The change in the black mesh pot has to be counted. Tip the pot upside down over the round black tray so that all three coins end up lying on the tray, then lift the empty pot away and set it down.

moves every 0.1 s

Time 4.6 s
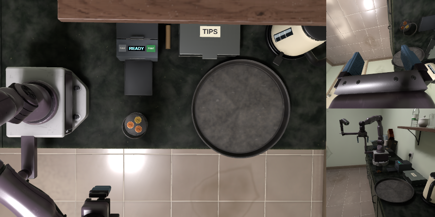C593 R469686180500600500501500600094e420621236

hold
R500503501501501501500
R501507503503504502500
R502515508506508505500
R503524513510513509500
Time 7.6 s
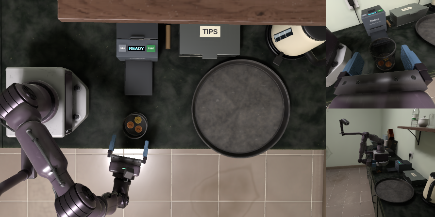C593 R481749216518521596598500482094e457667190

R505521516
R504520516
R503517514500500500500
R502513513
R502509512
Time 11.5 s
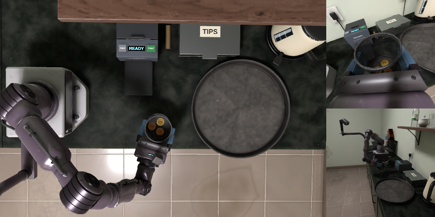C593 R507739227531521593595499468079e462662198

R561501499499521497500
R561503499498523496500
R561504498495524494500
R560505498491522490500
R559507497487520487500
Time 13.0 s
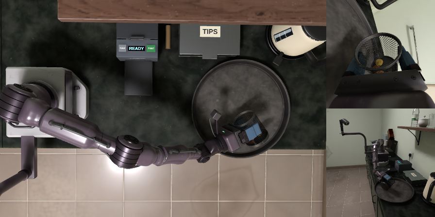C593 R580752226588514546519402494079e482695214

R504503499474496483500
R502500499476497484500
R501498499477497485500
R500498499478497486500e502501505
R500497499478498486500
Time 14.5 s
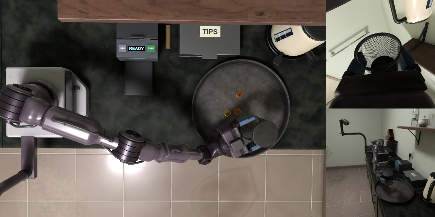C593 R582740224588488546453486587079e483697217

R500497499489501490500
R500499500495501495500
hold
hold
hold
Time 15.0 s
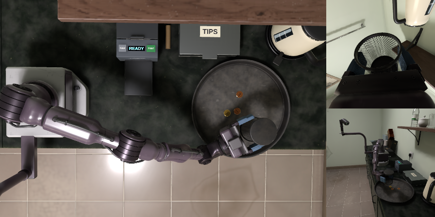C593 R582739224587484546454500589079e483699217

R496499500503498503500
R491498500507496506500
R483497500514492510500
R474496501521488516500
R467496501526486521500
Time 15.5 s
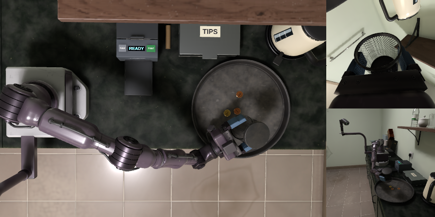C593 R573738224583488554445469577079e482692214

R462496502528485525500
R460497503529484528500e491474491
R460498502528484530500
R459498502527485531500
R458498501526486533500
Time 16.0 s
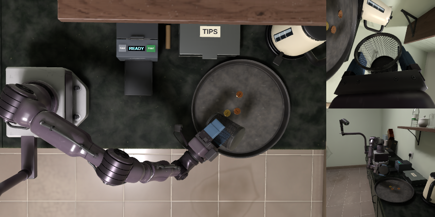C593 R551736226570497572464412532079e477678208

R458500501524487534500
R457501501522488535500
R456501502521489536500
R455501501520490537500
R454502501518490539500e495487501
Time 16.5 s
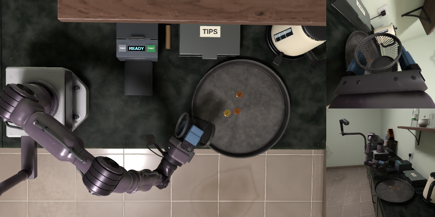C593 R528737226552507585527404491079e471669205

R453504501517491540500e496489503
R452505501515492540500
R451507500513493541500
R450510500511493542500
R449513501510494542500
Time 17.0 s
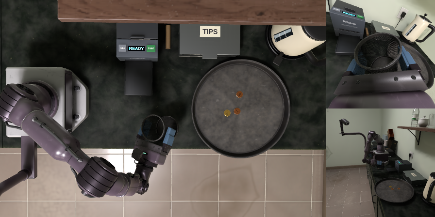C593 R501741227531516594586454479079e469664206

R450521501508495542500
R454528500506496539500e510517502
R467531500503497526500
R482531500501498511500
R493526500
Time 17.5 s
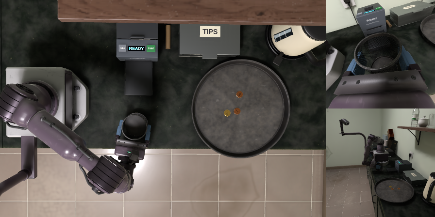C593 R484756227517520596598500482079e473673205

R498518500
R499511500
R500507500
R500504500
hold
hold
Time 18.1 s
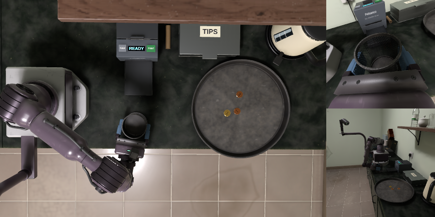C593 R484760227518520596598500482079e474678203

R500501500500500500515
hold
hold
hold
R499499497
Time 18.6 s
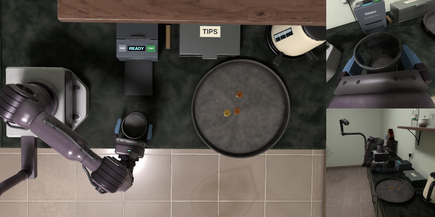C593 R484760227518520596598500482094e474679203

R498497492
R497493483
R496488474
R495479468
R495469467
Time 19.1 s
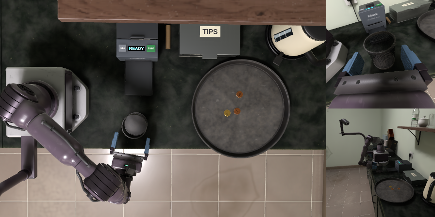C593 R481753215518521596598500482094e470676200

R495463472e482473492
R496462480e480471493
R497469487e482475495
R499479493e486483497
R500489497e492491498
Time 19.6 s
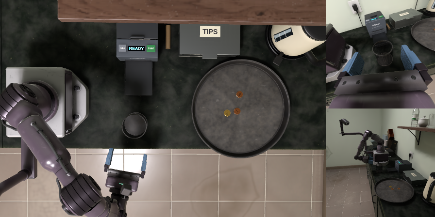C593 R480737206518521596598500482094e461663197

R500496499
hold
hold
hold
hold
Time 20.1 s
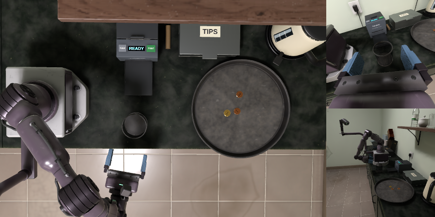C593 R480737206518521596598500482094e460662196

hold
hold
hold
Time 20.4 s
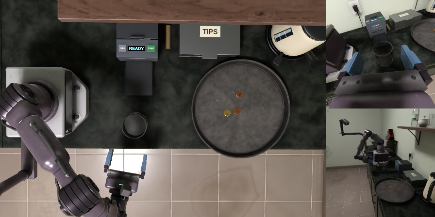C593 R480737206518521596598500482094e460662196

hold
hold
hold
hold
hold
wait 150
done
